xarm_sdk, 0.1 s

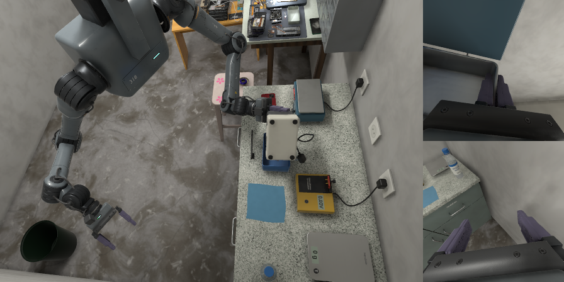R 331 -528 214, 78 -5 -63, -4 -100 3, 94. L 592 182 275, 94 9 34, -32 60 73, 11. Base. Camera 821 -385 1148, -40 31 -86, 80 58 -16
right.set_servo_cartesian([331.1, -528.1, 214.4, 177.6, -51.0, -0.7])
right.set_gripper_position(850)
left.set_servo_cartesian([592.4, 182.4, 275.2, 65.2, 36.1, 80.1])
left.set_gripper_position(96)
base.move(0.0, 0.0, 0.0)

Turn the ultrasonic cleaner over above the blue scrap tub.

right.set_servo_cartesian([332.2, -528.1, 214.8, 177.6, -51.0, -0.7])
left.set_servo_cartesian([581.1, 199.5, 278.3, 55.1, 43.0, 74.1])
left.set_gripper_position(3)
